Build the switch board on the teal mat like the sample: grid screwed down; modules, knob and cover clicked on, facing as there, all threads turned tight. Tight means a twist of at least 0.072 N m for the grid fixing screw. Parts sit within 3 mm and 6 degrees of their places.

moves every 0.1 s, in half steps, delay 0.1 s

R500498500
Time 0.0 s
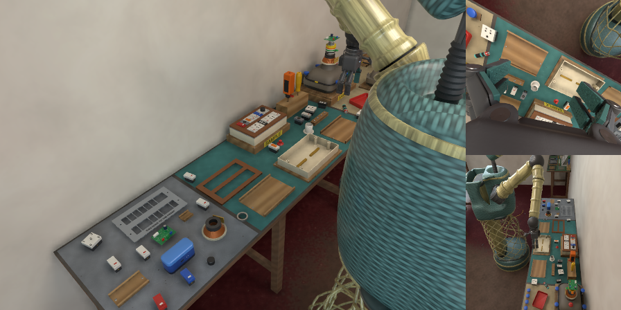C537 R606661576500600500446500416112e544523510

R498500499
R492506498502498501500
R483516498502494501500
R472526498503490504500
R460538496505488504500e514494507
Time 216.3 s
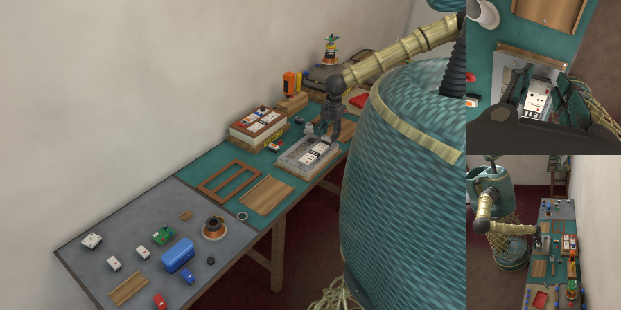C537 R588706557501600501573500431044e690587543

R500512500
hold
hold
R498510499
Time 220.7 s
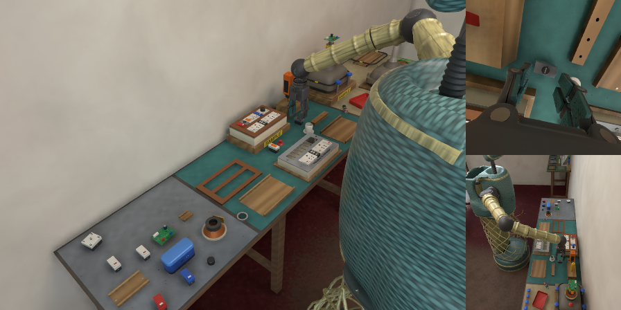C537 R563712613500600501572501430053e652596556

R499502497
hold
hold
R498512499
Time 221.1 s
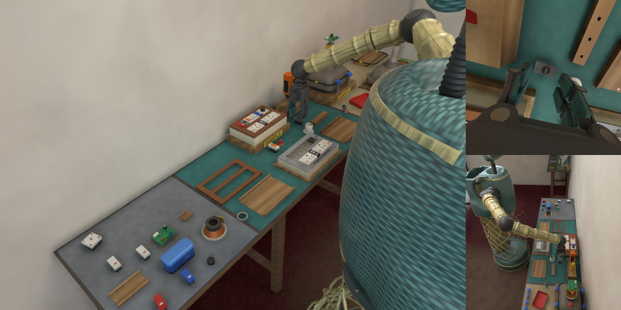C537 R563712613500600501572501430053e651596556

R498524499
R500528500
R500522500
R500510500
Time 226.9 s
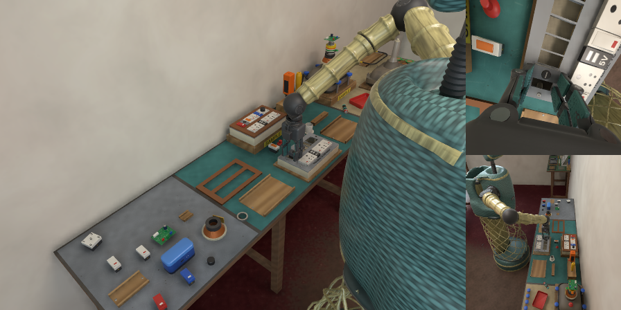C537 R546712537501600503573501432044e640584555

R500494500
hold
hold
hold
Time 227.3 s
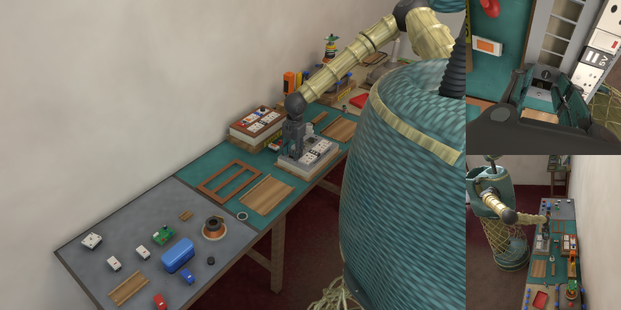C537 R546712537500600502573501432044e642585555

R498500499
R498502499500500500510
R501502498500500500508
hold
hold
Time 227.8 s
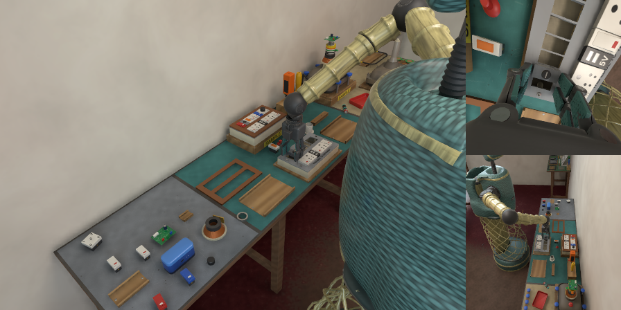C537 R546712537500600502573501432052e642585555

R500496500
R497476501
R495454506e513478495
R483442530e513476495
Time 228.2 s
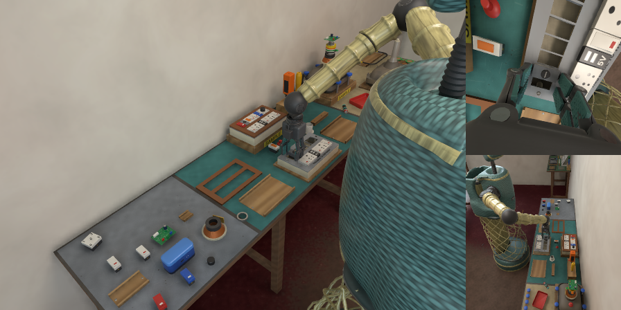C537 R546710537500600502573501432053e642583555

R471442555e504478495
R459452576e490486497
R455466583e476494499
R455474583e470500501
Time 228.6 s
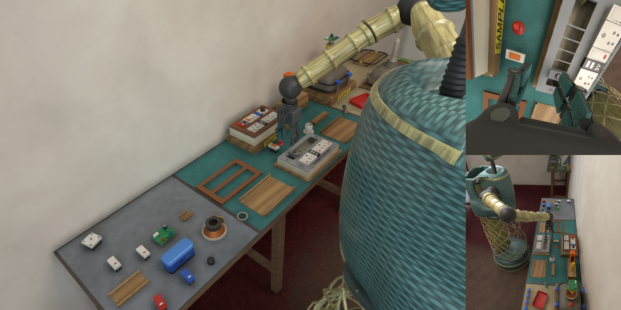C537 R540698548500600502573501432053e643579554

R458488577e470508503
R474532550e466526506
R490576522e471542508
R498582504e479544507
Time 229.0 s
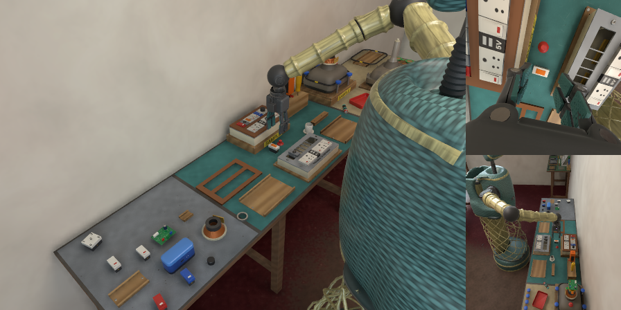C537 R532698563500600501573501432053e637581555

R498562499
R500536496
R501514498
R501504498
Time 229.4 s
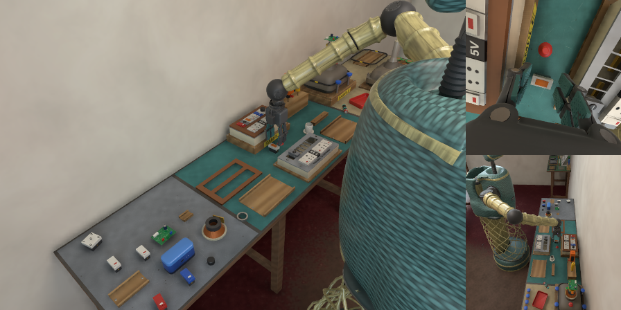C537 R532711564500600501573501432053e632588556

R501502498
hold
hold
R500512500
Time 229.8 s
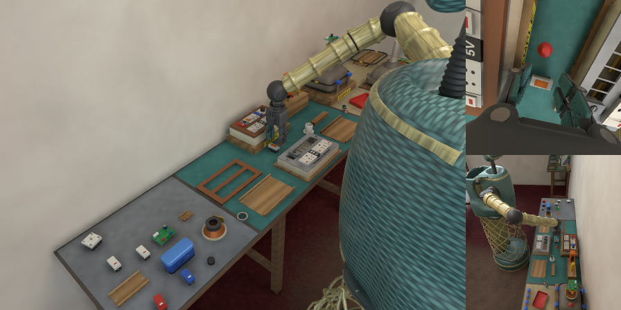C537 R532712564500600502573501432053e632589556

R500524500
R500528500
R499520502
R500510500
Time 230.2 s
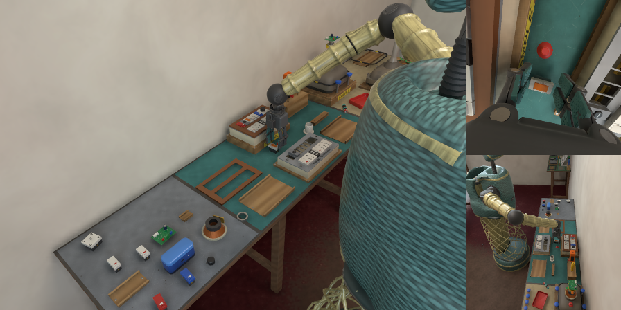C537 R532716564500600502573501432053e631591556

hold
R499500497
R498500499500500500482e502506501
Re502506501
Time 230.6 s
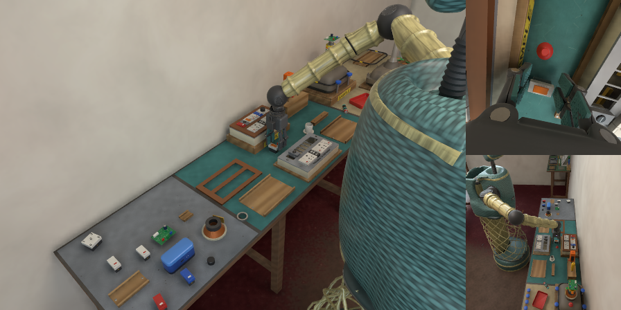C537 R532718564500600502573501432053e630591556

hold
hold
R501496498
R501476498
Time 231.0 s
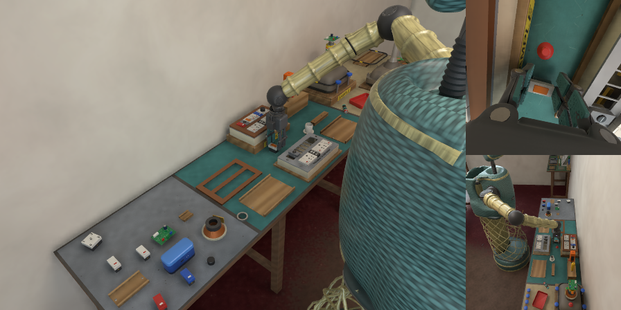C537 R532718564500600502573501432044e631592556

R500448500e517474497
R500420500e527462495
R504406497e526452493
R518416486e536450491
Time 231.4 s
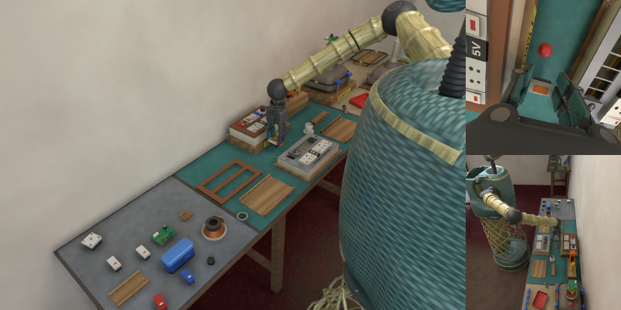C537 R533705564500600502573501432044e636583555

R535438473e546464491
R557472456e562478492
R574502445e568492493
R580522441e563500493
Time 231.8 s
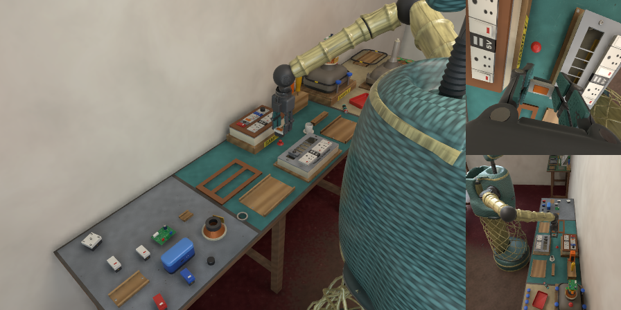C537 R540694559500600502573502432044e645578554

R573528446e556506494
R549532464e532514498
R522534482e510516503
R505526494
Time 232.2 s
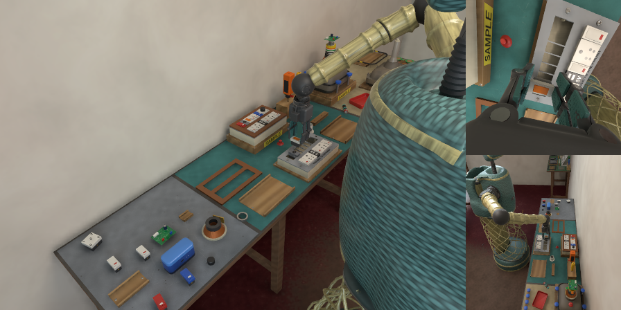C537 R554700548499600502573502432044e657579552

R500512500
R500502500
hold
hold
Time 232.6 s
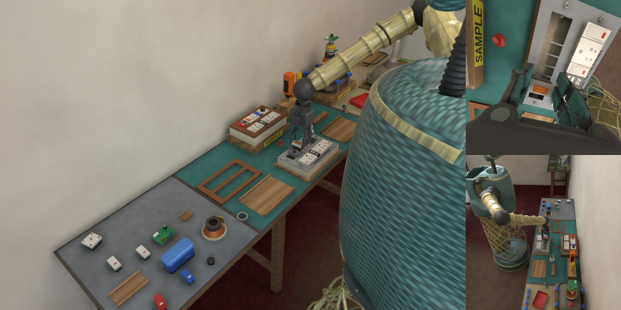C537 R555703547500600502573501432044e656581553

hold
R498510499
R500520500
R500524500
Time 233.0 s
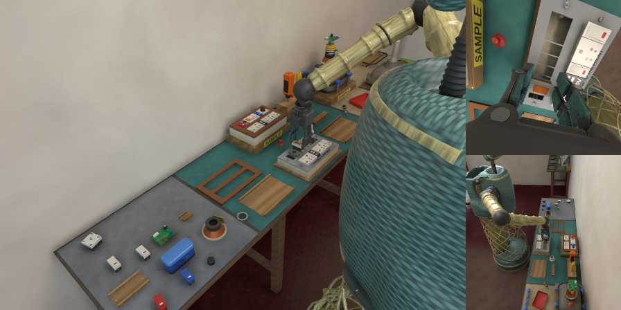C537 R555704547500600502573501432044e656581553

R498520499
R498512499
hold
hold
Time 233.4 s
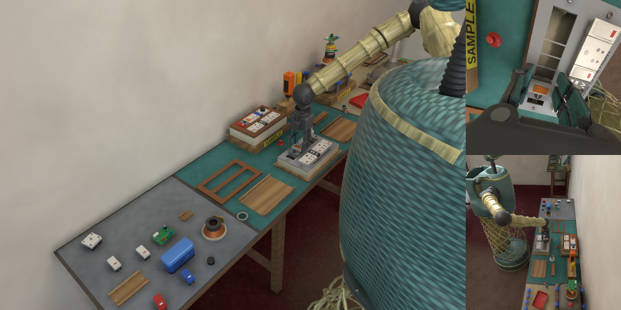C537 R555708547500600502573501432044e654583554

R501510498
R501520498e496516503
R501528498e494520504
R500530500e489518504
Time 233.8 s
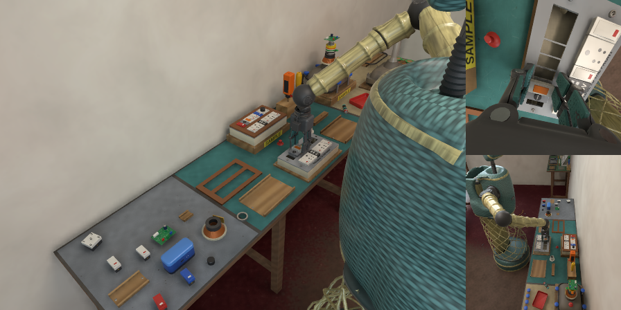C537 R555711547500600502573501432044e654585554

R500536500e487520505
R500538500
R500540500
R501538498
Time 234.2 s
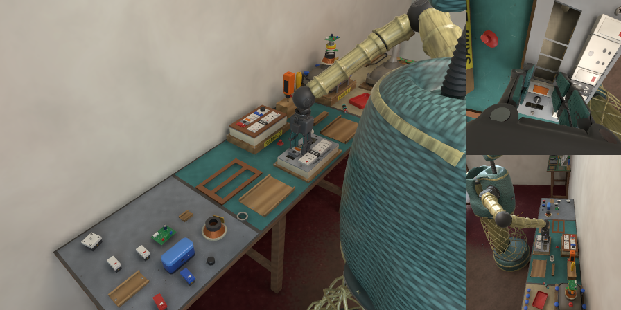C537 R555712547499600501573502432045e653586554

R501524498
R500514500
R500504500
R500496500
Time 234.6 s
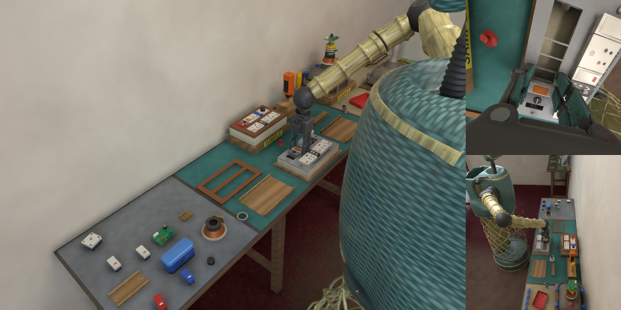C537 R555712547499600501573501432044e653585554

R500494500
hold
hold
R499498497
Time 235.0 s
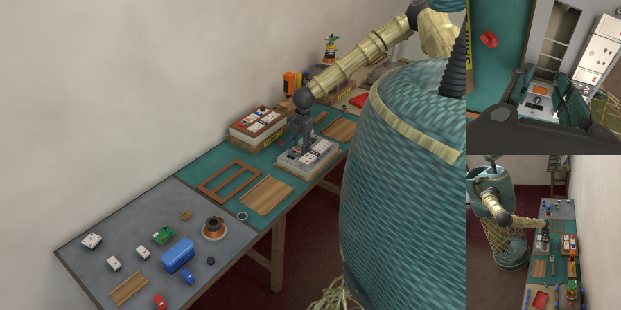C537 R555712547500600502573501432044e653585554

R499502497498500499510
R500502500500500500508
R500500500
hold
